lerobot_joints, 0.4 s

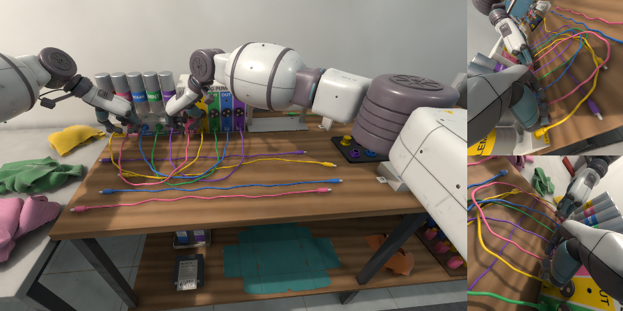R joints 124 16 -88 67 95 -56 -41, 924 100 854, 26 -11 -96, 11 99 -9, 3, tips 24 41 133, 27 75 135, 9 54 92. L joints 127 46 -94 65 124 -65 -80, 920 312 854, 21 4 -98, -6 100 2, 3, tips 24 -41 133, 27 -76 136, 8 -54 93. Torso joints 287. Base. Head -5 38. Camera 263 -7 1248, 78 -6 -62, -8 -100 0
{"right_j1.pos": 123.9, "right_j2.pos": 16.2, "right_j3.pos": -87.8, "right_j4.pos": 67.1, "right_j5.pos": 95.1, "right_j6.pos": -56.4, "right_j7.pos": -41.1, "right_grip.pos": 3, "right_thumb_x.pos": 24.0, "right_thumb_y.pos": 41.4, "right_thumb_z.pos": 133.1, "right_index_x.pos": 26.8, "right_index_y.pos": 75.4, "right_index_z.pos": 135.5, "right_middle_x.pos": 8.8, "right_middle_y.pos": 54.4, "right_middle_z.pos": 92.5, "left_j1.pos": 127.1, "left_j2.pos": 45.8, "left_j3.pos": -94.4, "left_j4.pos": 64.8, "left_j5.pos": 123.7, "left_j6.pos": -65.0, "left_j7.pos": -79.6, "left_grip.pos": 3, "left_thumb_x.pos": 23.9, "left_thumb_y.pos": -41.2, "left_thumb_z.pos": 133.3, "left_index_x.pos": 26.6, "left_index_y.pos": -75.6, "left_index_z.pos": 135.7, "left_middle_x.pos": 8.3, "left_middle_y.pos": -54.1, "left_middle_z.pos": 92.7, "t1.pos": 286.6, "forward.pos": 0.0, "left.pos": 0.0, "turn_left.pos": 0.0, "pan.pos": -4.6, "tilt.pos": 38.2}

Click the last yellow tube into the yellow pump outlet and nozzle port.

{"right_j1.pos": 126.1, "right_j2.pos": 20.0, "right_j3.pos": -87.7, "right_j4.pos": 74.2, "right_j5.pos": 93.4, "right_j6.pos": -57.1, "right_j7.pos": -33.4, "right_grip.pos": 4, "right_thumb_x.pos": 23.9, "right_thumb_y.pos": 39.9, "right_thumb_z.pos": 133.0, "right_index_x.pos": 26.7, "right_index_y.pos": 76.7, "right_index_z.pos": 135.5, "right_middle_x.pos": 8.8, "right_middle_y.pos": 54.0, "right_middle_z.pos": 92.7, "left_j1.pos": 130.2, "left_j2.pos": 48.9, "left_j3.pos": -94.7, "left_j4.pos": 71.8, "left_j5.pos": 122.2, "left_j6.pos": -64.3, "left_j7.pos": -72.4, "left_grip.pos": 4, "left_thumb_x.pos": 23.8, "left_thumb_y.pos": -39.9, "left_thumb_z.pos": 133.2, "left_index_x.pos": 26.5, "left_index_y.pos": -76.5, "left_index_z.pos": 135.1, "left_middle_x.pos": 8.0, "left_middle_y.pos": -54.3, "left_middle_z.pos": 92.5, "t1.pos": 286.4, "forward.pos": -0.3, "left.pos": 0.0, "turn_left.pos": 0.0, "pan.pos": -4.5, "tilt.pos": 38.2}
